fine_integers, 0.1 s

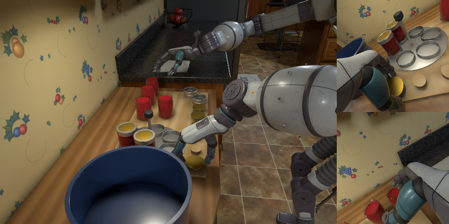R 783 83 148, 35 73 -58, 90 -43 0, 78, tips 21 9 153, 30 107 154, 6 107 154. L 484 519 35, 2 1 -100, -88 -48 -2, 58, tips 22 -18 153, 34 -96 155, 9 -96 155. Base. Camera 312 1083 551, 36 -79 -50, -92 -40 -4
78321,8256,14755,-20580,-12962,-10541,7764,2135,896,15316,3030,10684,15446,569,10717,15446,48389,51905,3541,-26875,15905,-228,5777,2153,-1763,15326,3361,-9595,15481,893,-9564,15486,0,0,0

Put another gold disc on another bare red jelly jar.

78318,8251,14774,-20579,-12963,-10543,7755,2121,929,15315,3031,10664,15446,572,10712,15450,49413,50650,6800,-26616,16338,-238,5586,2155,-1858,15318,3342,-9507,15473,893,-9478,15472,-4,10,0
